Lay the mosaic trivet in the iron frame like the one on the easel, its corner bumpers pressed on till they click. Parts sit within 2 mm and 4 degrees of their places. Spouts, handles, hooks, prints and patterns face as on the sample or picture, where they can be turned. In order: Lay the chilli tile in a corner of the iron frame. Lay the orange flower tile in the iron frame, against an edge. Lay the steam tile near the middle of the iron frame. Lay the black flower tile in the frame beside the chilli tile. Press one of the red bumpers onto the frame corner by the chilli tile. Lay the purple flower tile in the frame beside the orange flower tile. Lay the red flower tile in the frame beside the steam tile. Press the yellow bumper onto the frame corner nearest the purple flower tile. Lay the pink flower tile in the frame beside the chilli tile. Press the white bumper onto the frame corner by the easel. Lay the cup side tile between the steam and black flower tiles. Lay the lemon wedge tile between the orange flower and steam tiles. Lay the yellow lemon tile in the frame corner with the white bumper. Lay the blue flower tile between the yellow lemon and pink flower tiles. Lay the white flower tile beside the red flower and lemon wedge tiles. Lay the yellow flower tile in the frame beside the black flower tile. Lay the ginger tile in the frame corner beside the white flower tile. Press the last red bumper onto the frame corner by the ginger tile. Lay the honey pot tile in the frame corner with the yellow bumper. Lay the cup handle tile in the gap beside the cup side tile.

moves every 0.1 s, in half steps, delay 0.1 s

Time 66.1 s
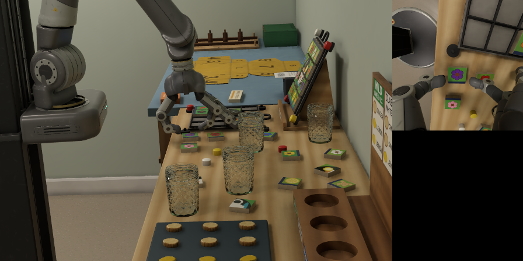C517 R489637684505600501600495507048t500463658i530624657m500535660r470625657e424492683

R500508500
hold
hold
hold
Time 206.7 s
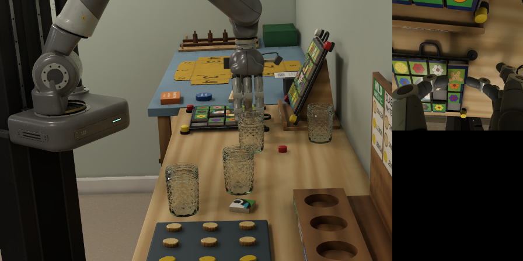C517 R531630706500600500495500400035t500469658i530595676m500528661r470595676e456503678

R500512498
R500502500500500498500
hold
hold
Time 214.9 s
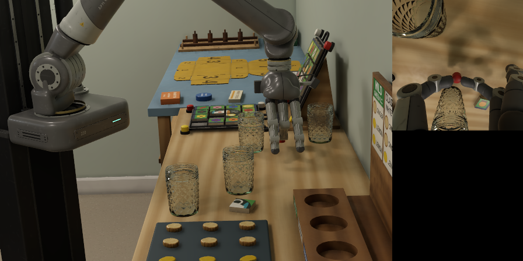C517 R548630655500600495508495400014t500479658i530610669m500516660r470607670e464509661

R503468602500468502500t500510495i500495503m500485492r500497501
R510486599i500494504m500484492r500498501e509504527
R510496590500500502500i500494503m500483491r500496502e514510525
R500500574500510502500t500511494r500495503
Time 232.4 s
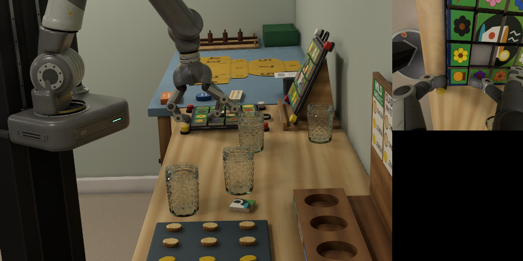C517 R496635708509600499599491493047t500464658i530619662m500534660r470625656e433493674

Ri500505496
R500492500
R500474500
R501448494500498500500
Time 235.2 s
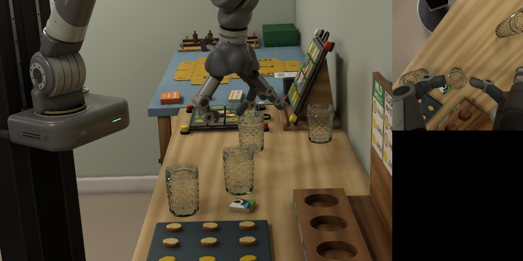C517 R514602587490598518581498558048t500463658i530625657m500535660r470625657e447508631

R512546417504488499500
R510544434502490500500
R506542451502492500500
R505542464500494500500
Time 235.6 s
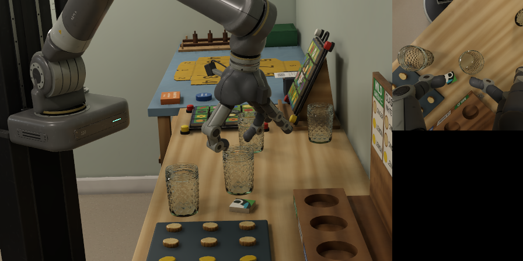C517 R516612570487597521576496565048t500463658i530625657m500535660r470625657e454521619

R505544472500496500500
R504548476500496500500
R503554479
R502554485500498498500
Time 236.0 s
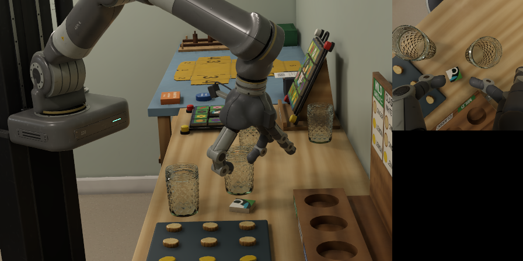C517 R517622564486597521573496568048t500463658i530625657m500535660r470625657e458529614

R502548493
R501532498
hold
hold
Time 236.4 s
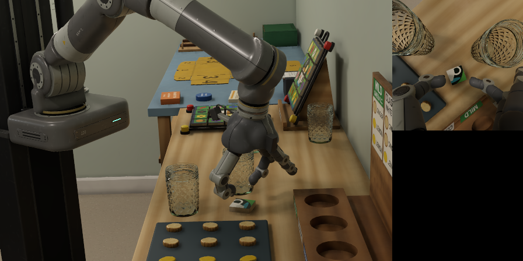C517 R517631562487597521573495568048t500463658i530625657m500535660r470625657e459532612

R498498500500500500500
hold
R500500500
hold
hold
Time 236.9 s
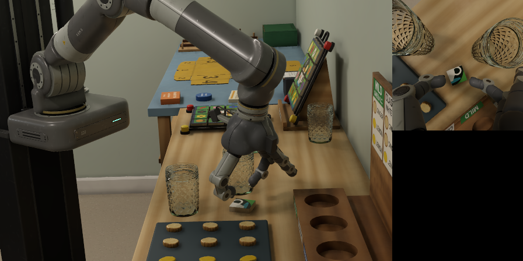C517 R517631562487597521573495568048t500463658i530625657m500535660r470625657e459531612

R502508500500498500500t500498503m500502503
R501516498500494500500
R501528498500494500500
R502534500500494500500
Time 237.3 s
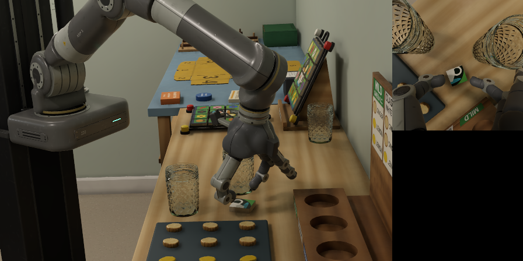C517 R517634562486597521571495570052t500461660i530625657m500537663r470625657e460533611

R500532500
R500522500
R500510500
hold
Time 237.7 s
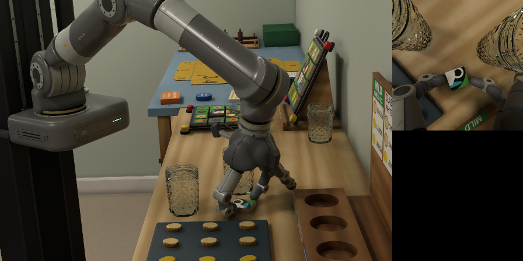C517 R518639562486597521570495571052t500461660i530625657m500537663r470625657e460535610

Rt500500499
hold
Rt500505497m500495497
Rt500505498
Rm500495498
Rm500496499
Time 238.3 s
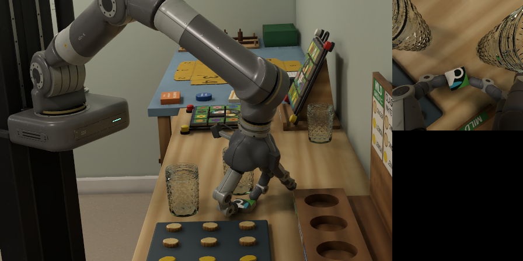C517 R518639562486597521570495571044t500465658i530625657m500533660r470625657e460535610

Rt500497502m500499500
Rt500501501i500497502m500494498r500498501
Rt500504500i500493506m500491497r500495504
Rt500505497i500493506m500491496r500493506
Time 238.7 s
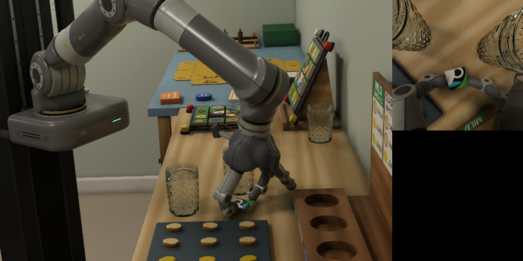C517 R518639562486597521570495571041t500465659i530623659m500529659r470623659e460535610

Rt500504497i500492506m500494498r500492506
Rt500506497i500493505m500492498r500492506
Ri500494504m500492498
Rt500507498i500494504m500491498r500494504
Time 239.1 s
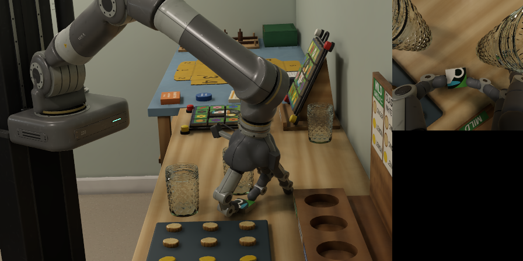C517 R518639562486597521570495571038t500466658i530613666m500528659r470614665e460535610

Rt500508497i500494504m500490497r500494504
Ri500495503m500489496r500494504
Rt500509497i500496503m500487496r500494504
Ri500496502m500487495r500493504
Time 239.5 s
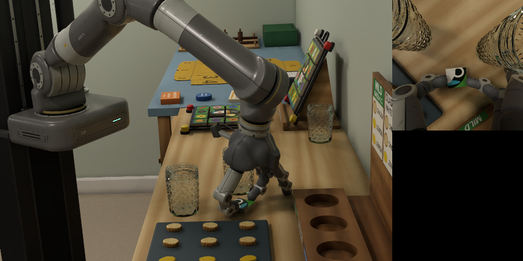C517 R518639562486597521570494571037t500466658i530607670m500527659r470611667e460535610

R498500499
R498486500t500510496i500496502m500485494r500493504
R498466500499502502500t500511495i500497502m500484493r500492505
R502432508499506502500i500496502m500483493r500493504
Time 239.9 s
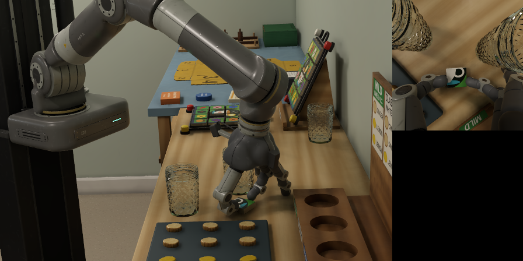C517 R517637562486597521570494571036t500467658i530603672m500527660r470605671e460534611

R502408516498508500500t500512495i500496502m500482492r500494503
R500416525496512501500i500496502
R498440527497514503500i500496502m500481491r500496502
R500462525499514502500
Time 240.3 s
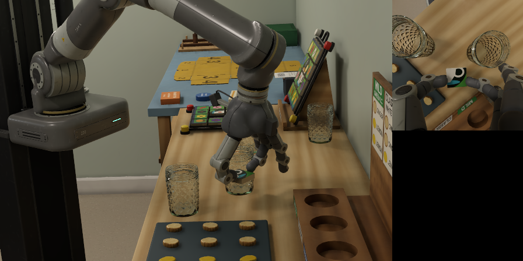C517 R517620566487597519575497566036t500467658i530598675m500527660r470598675e456524617

R501474522498512500500
R499478521498510500500
R499482523498510500500
R499486523498512500500t500513495i500499501r500498500
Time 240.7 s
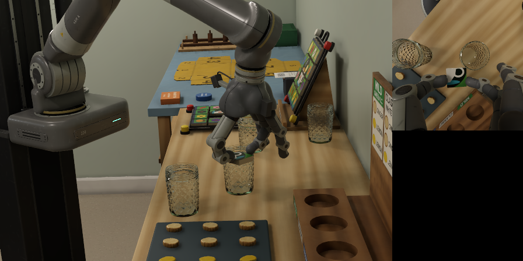C517 R518614571488598519581498559035t500467659i530596676m500526660r470596676e454519622

R498486525498512500500
R497486528498514500500
R497488532498514500500
R498490535498514500500
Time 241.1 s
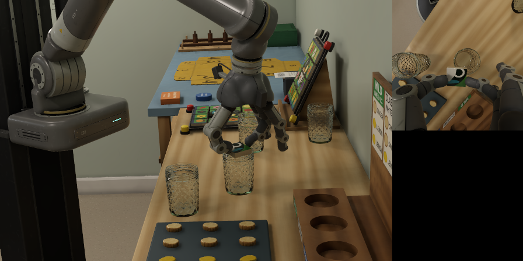C517 R517611577490598518586499550035t500468659i530595677m500526660r470594676e452514626

R499490537498516500500
R497492538496518499500
R496496542496520499500
R495496547498520500500
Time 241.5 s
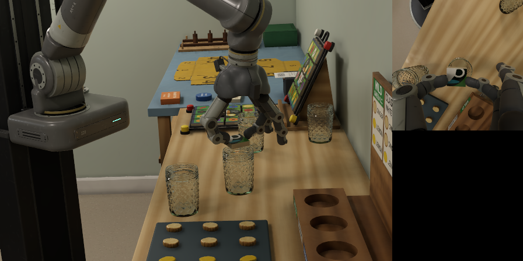C517 R517610585493598517592500539035t500468659i530595677m500526660r470594676e449508633

R494498551498522500500
R495500557496524499500
R493498564496526499500
R492498574496532499500
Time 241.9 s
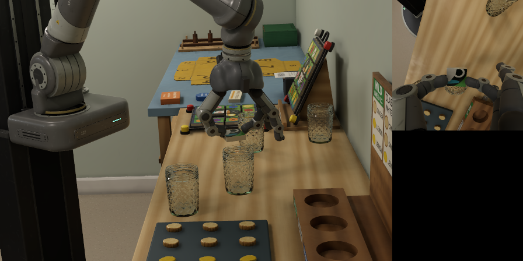C517 R516610597496599515598501522035t500468659i530595677m500526660r470594676e444502641

R490498585496538499500
R488498602495544497500
R487500614495552497500
R486500619497556497500
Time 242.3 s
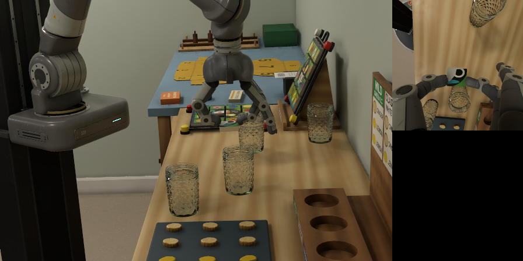C517 R514610617502599511600499490035t500468659i530595677m500526660r470594676e435495655

R486498617499556496500
R487498614501556498500
R489498614501556498500
R490500612501554496500
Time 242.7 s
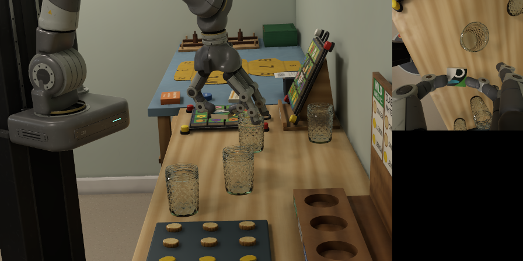C517 R511609643508599508586497450035t500468659i530595677m500526660r470594676e423491666

R489500608501552496500
R491498605503552495500
R495500604505550495500
R495500604505548495500
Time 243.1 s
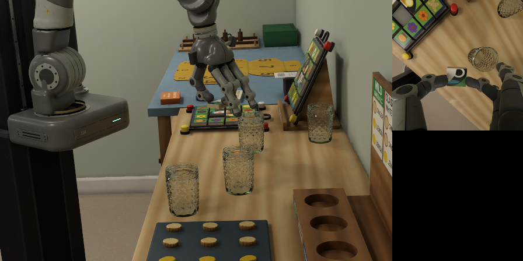C517 R509609667515599504560494420035t500468659i530595677m500526660r470594676e415489671

R496500602505546497500
R496502602507544496500
R498508601507540494500
R498514601505538495500
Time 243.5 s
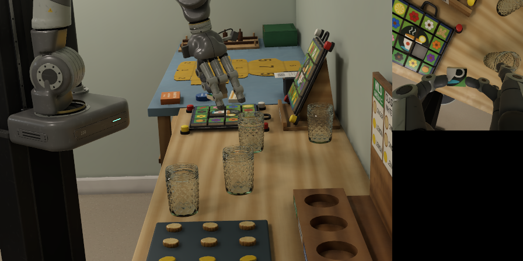C517 R509610689519598501529496404035t500468659i530595677m500526660r470594676e414489674

R498524601505538495500
R500538599507534494500
R501556586507528494500
R500576568505522495500
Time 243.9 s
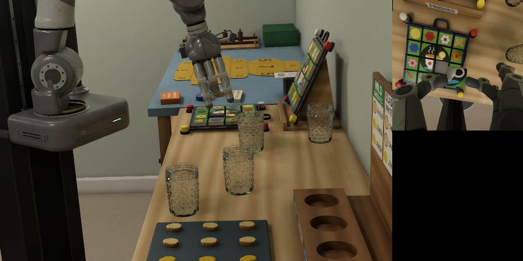C517 R508617711523597499503498400035t500468659i530595677m500526660r470594676e424491677

R498574544503514497500
R498556519
R499530502502502500500
R500512498
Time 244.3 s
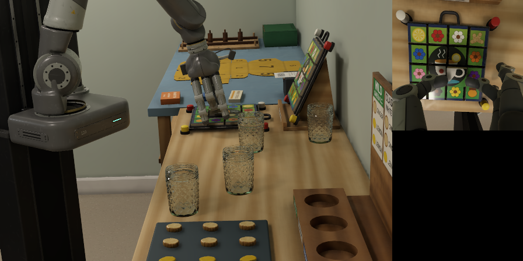C517 R508631719524597498494500400035t500468659i530595677m500526660r470594676e435494680

hold
hold
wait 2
R498500500
R498504500500500498500
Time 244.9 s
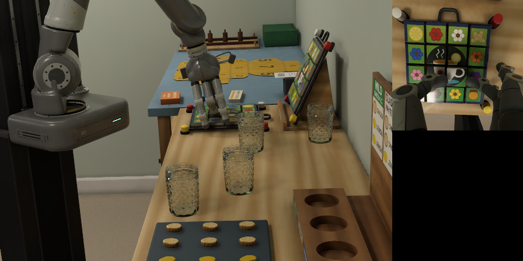C517 R508632719524597499494500400035t500468659i530595677m500526660r470594676e435494680

R496510501
R498512500
R500512498
R500508498
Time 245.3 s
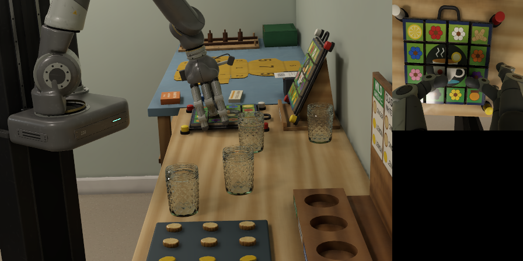C517 R508634719525597499494500400035t500468659i530595677m500526660r470594676e436494681

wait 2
Rt500509496m500486493
Rt500503499m500495498
Rt500499500m500501500
Rt500498500m500502500
